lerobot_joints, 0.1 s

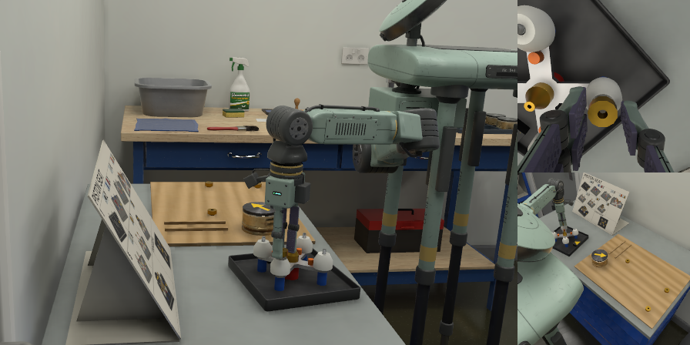R joints -89 111 94 70 -112 -94 -127, 597 482 956, 0 0 -100, 56 83 0, 31. Torso joints 618. Base. Camera 874 1636 1415, -18 -95 -25, -98 18 5
{"j1.pos": -88.6, "j2.pos": 111.4, "j3.pos": 94.0, "j4.pos": 69.7, "j5.pos": -111.6, "j6.pos": -93.9, "j7.pos": -127.3, "grip.pos": 25, "t1.pos": 618.2, "forward.pos": 0.0, "left.pos": 0.0, "turn_left.pos": 0.0}

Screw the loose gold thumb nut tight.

{"j1.pos": -88.5, "j2.pos": 113.2, "j3.pos": 96.6, "j4.pos": 69.7, "j5.pos": -114.2, "j6.pos": -92.2, "j7.pos": -154.1, "grip.pos": 25, "t1.pos": 617.8, "forward.pos": 0.2, "left.pos": 0.2, "turn_left.pos": 0.0}
